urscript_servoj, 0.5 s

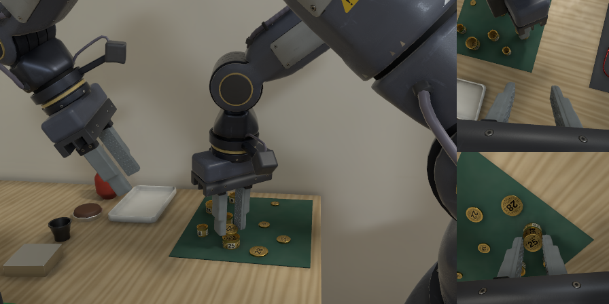R joints -52 74 -9 67 -14 51 57, 451 209 40, 14 0 -99, 0 100 0, 24. L joints 20 37 -7 74 7 79 30, 482 353 141, -13 -45 -88, -85 51 -13, 45. Torso joints 512. Camera -64 503 347, 83 -47 -31, -51 -86 -3
servoj([-0.9030, 1.2829, -0.1497, 1.1639, -0.2512, 0.8825, 0.9996]) # right
rq_move(199) # right
servoj([0.3564, 0.6511, -0.1304, 1.2866, 0.1294, 1.3832, 0.5168]) # left
rq_move(150) # left
set_torso([0.512])

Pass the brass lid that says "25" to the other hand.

servoj([-0.8747, 1.3072, -0.1259, 1.1354, -0.2338, 0.9084, 0.9740]) # right
rq_move(210) # right
servoj([0.3561, 0.6496, -0.1303, 1.2900, 0.1295, 1.3815, 0.5167]) # left
